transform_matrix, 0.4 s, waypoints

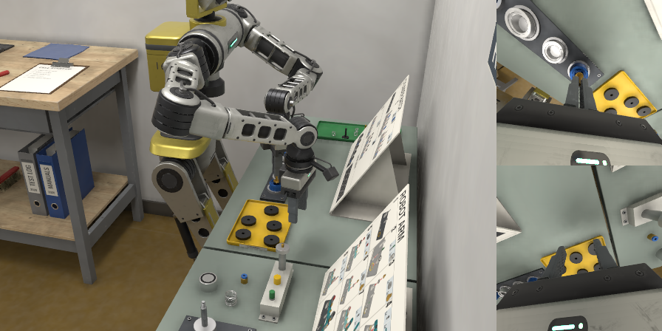R 353 -371 93, 0 0 -100, -23 -97 0, 52. L 265 -149 73, 0 0 -100, 45 -89 0, 5. Base. Camera 476 -1458 821, -19 85 -48, 98 21 -1
right matrix: 0.974 -0.225 0.002 0.353 -0.225 -0.974 0.001 -0.371 0.002 -0.002 -1.000 0.093; gripper: 0.052
left matrix: 0.891 0.454 -0.005 0.265 0.454 -0.891 0.003 -0.149 -0.003 -0.005 -1.000 0.073; gripper: 0.005
base: 0.000 0.000 0.000

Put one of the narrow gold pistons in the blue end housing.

right matrix: 0.974 -0.226 0.003 0.353 -0.226 -0.974 -0.002 -0.371 0.003 0.002 -1.000 0.092
left matrix: 0.890 0.456 -0.001 0.265 0.456 -0.890 0.005 -0.149 0.001 -0.005 -1.000 0.062; gripper: 0.000
base: 0.000 0.000 0.001
